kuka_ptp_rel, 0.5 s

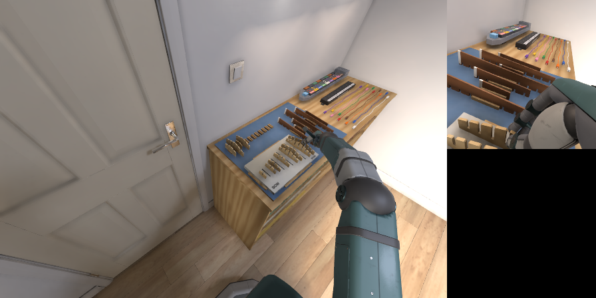R joints -33 65 54 14 42, 726 466 895, 2 49 -87, 100 0 2, 0, tips 14 38 124, 21 53 125, 5 53 125. Torso joints 613. Base. Head 52 49. Camera -11 234 1562, 41 52 -75, 78 -62 0

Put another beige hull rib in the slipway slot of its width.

PTP_REL {A1 0.14, A2 -0.02, A3 0.08, A4 -0.06, A5 -0.08}
SET_thumb({thumb_x -1.1, thumb_y -3.0, thumb_z 1.1})
SET_index({index_x 0.0, index_y 1.8, index_z 1.3})
SET_middle({middle_x -0.1, middle_y 2.1, middle_z 1.2})
SET_base({forward 0.1, left 0.0, turn_left 0.05})
